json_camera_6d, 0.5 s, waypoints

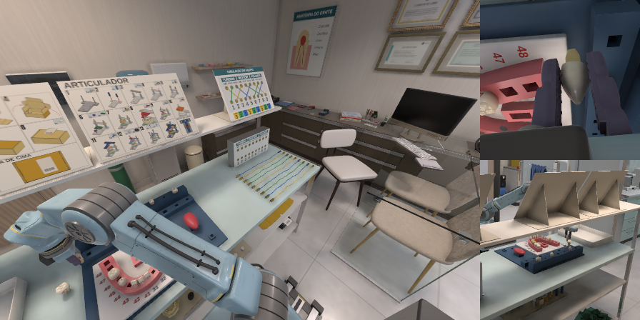R -568 349 554, 0 83 56, -77 -36 53, 20. Base. Camera 696, 0 -83 -56
{"arm": {"position": [-0.568, 0.349, 0.554], "rotation": [-0.642, 0.430, -0.635, -0.767, -0.355, 0.535], "gripper": 0.020}, "base": [0.000, 0.000, 0.000]}

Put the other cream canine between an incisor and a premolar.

{"arm": {"position": [-0.456, 0.346, 0.507], "rotation": [-0.959, 0.186, -0.215, -0.282, -0.522, 0.805], "gripper": 0.000}, "base": [0.000, 0.000, 0.000]}
